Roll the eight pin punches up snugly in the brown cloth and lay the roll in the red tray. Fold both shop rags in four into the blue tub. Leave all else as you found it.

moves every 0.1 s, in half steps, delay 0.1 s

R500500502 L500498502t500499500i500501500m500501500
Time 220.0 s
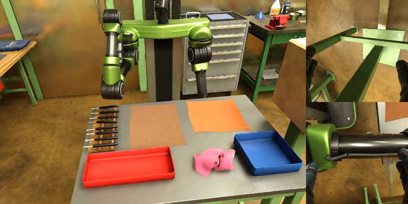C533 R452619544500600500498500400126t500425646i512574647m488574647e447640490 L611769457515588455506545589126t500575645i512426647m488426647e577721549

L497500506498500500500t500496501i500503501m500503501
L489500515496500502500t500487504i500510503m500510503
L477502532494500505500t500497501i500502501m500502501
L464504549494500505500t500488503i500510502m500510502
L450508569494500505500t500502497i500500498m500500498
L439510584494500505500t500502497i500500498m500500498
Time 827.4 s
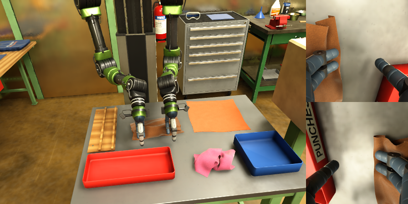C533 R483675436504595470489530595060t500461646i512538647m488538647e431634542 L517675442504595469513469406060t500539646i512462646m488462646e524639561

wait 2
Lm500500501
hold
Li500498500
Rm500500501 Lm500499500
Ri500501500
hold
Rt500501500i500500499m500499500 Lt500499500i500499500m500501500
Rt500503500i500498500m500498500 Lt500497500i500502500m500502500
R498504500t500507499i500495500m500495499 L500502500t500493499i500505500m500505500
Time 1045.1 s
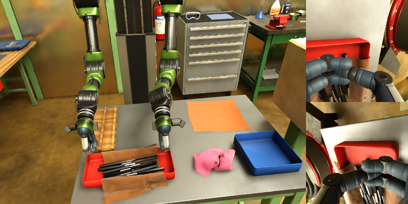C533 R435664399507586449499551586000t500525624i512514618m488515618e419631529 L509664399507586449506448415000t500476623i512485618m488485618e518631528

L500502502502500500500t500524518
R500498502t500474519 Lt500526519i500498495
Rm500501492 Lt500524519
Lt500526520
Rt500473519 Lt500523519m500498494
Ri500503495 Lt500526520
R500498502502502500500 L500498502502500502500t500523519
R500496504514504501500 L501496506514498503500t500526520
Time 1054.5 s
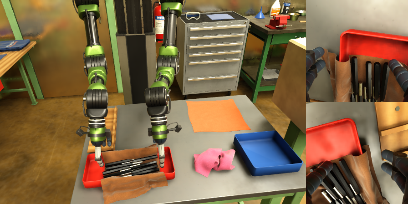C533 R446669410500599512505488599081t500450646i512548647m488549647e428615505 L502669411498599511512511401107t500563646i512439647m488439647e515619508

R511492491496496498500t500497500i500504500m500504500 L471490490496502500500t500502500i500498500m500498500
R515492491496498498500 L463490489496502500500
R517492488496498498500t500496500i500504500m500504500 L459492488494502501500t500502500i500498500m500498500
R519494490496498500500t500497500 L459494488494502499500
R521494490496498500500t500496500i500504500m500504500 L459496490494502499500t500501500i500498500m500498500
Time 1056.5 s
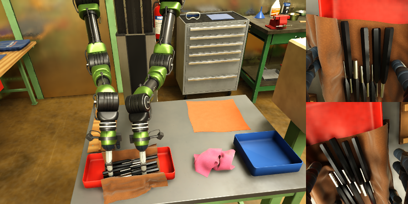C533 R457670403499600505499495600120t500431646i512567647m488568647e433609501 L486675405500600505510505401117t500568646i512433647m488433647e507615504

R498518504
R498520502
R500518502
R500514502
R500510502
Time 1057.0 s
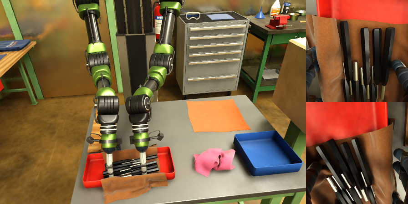C533 R457674403500600505499495600120t500431646i512567647m488568647e433610501 L486675405500600505510505401117t500568646i512433647m488433647e507615504

hold
hold
hold
Rt500503501i500499500m500498501
Rt500508502i500495501m500494501
Rt500513503i500491502m500491502
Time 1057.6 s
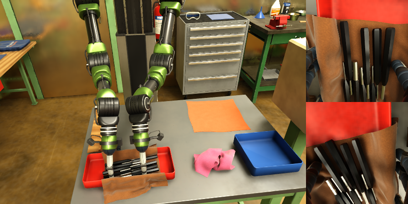C533 R457675403500600504499496600119t500431646i512567647m488568647e433609501 L486675405500600505510505401117t500568646i512433647m488433647e507615504

Rm500492502
Rt500505500i500496500m500496500
Rt500499499i500501499m500500499
Rt500497499m500502499
Rt500497499m500502499
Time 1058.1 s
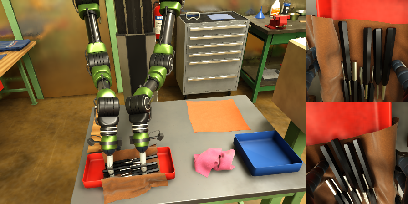C533 R457675403500600504499496600100t500442648i512559648m488559648e433609501 L486675405500600505510505401117t500568646i512433647m488433647e507615504

Rt500490498i500507499m500508499
hold
Rt500494499i500505499
Rm500502499
hold
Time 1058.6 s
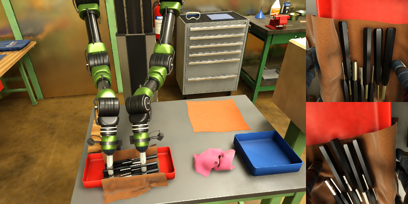C533 R457675403500600504499496600118t500432646i512567647m488567647e433609501 L486675405500600505510505401117t500568646i512433647m488433647e507615504

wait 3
Rt500503500i500497500m500497500 Lt500499500
R498498504t500503501i500498501m500497501 Lt500495501i500503501m500503501
Rt500502500i500498500m500497500 Lt500491502i500507502m500507502
R498500504502500502500t500504500i500496500m500495500 L500500502502500500500t500488502i500509502m500509502
R498500504t500503499i500497499 Lt500490502i500508501m500508501
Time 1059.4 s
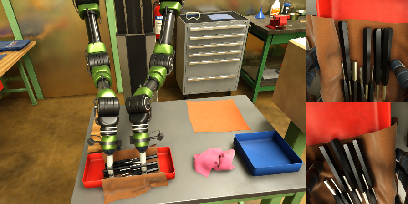C533 R457675403500600504499496600114t500434646i512565647m488565647e433610501 L486675405500600505510505401111t500564646i512436648m488436648e507615504

R499498506t500503499i500497499m500496499 L500500504t500492501i500506500
R499498508t500504500i500496500m500495500 L499500506t500494500i500505500m500504500
R497498510t500505500i500495500m500495500 L499500508t500494500m500504500
R497498510t500501500i500495500m500496500 L499498510t500494500i500504500m500505500
R497498510t500499500i500495500m500495500 L499498510t500494500i500505500m500505500
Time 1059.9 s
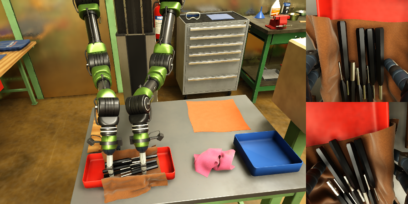C533 R457676403499600505499495600101t500439645i512559647m488557646e433610501 L486676406500600505510505401092t500554648i512445648m488444649e507615504

R499498510i500495500 L499498510t500494499i500505499m500505499
R499500510t500505500i500498500 L499498508t500494499i500505499m500505499
R499500510t500510501i500497501m500496501 L499498508t500493499i500506499m500506499
R499498510t500511501i500496501m500495501 L499498508t500492499i500508499m500508499
Rt500513500i500492500m500492500 L499498508t500493499
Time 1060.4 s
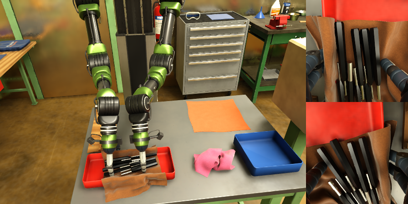C533 R456676405499600505499495600093t500442645i512553647m488552647e433611503 L486676407500600506510506401080t500548646i512450647m488450648e508616505

R501498508t500512500i500491500m500492500 L499498508
R501500510t500512500i500492500m500492500 Lt500496500i500504500m500504500
Ri500494500m500492500 L499498508t500499500i500501500m500501500
R499500510t500511499i500494499m500490499 L499498508t500502500i500499500m500499500
Rt500509499i500496499m500492499 L499498508t500499500i500500499
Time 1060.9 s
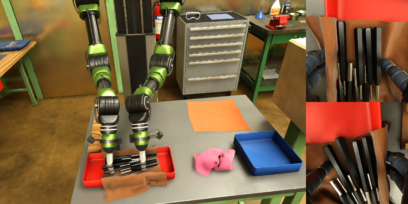C533 R456676406499600505499495600077t500451646i512544647m488546647e432612504 L485676408500600505510505401079t500549646i512453647m488452647e508617506

R501500508t500511499i500493499m500490499 L499500508t500493500i500503500m500503500
R501498506t500501500i500502500m500501500 Lt500490500i500505500m500504500
Ri500503500 Lt500491500
Ri500503500 Lt500491500m500504500
Rt500503501m500499500 Lt500491500i500505500m500505500
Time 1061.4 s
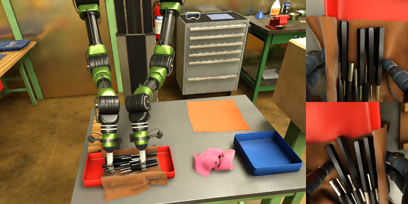C533 R456676407499600505499495600076t500452645i512544647m488546647e432613505 L485676408500600505510505401080t500550645i512453647m488453647e508617507

Rt500504501i500500501m500498500 L500498504498500500500t500490500i500506500m500506500
Rt500505501i500499500 Lt500491500
Rt500503500m500499500 Lt500493500i500505500m500504500
Rt500506500i500496500m500495500 Lt500494500i500503500m500503500
Ri500496500 Lt500495500m500502500
